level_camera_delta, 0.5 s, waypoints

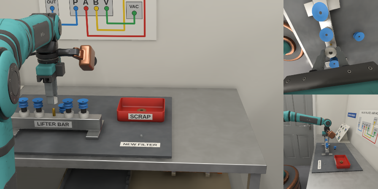R -285 492 1179, 0 100 0, 7 0 100, 31. Camera 616, 0 38 93, 100 1 0

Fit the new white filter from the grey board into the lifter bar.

R501516500500500500496
